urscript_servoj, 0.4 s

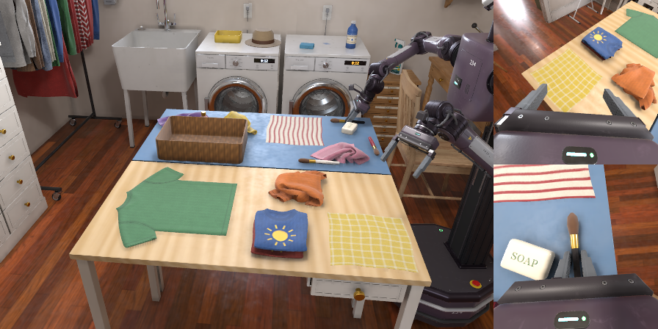R joints 5 82 -29 119 -45 -32 113, 446 -361 17, 46 -5 -88, -11 -99 0, 20. L joints -2 25 9 134 10 -96 26, 479 388 209, 58 40 -71, 57 -82 0, 110. Torso joints 704. Base. Camera 975 1482 870, -1 -86 -51, -100 1 0
servoj([0.0912, 1.4291, -0.5143, 2.0716, -0.7884, -0.5649, 1.9695]) # right
rq_move(209) # right
servoj([-0.0427, 0.4403, 0.1514, 2.3361, 0.1780, -1.6726, 0.4539]) # left
rq_move(0) # left
set_torso([0.704])
set_base([0.000, 0.000, 0.0000])

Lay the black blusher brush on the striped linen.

servoj([0.1029, 1.4369, -0.5032, 2.0830, -0.8177, -0.5572, 1.9925]) # right
rq_move(220) # right
servoj([-0.0439, 0.4404, 0.1515, 2.3363, 0.1780, -1.6717, 0.4542]) # left
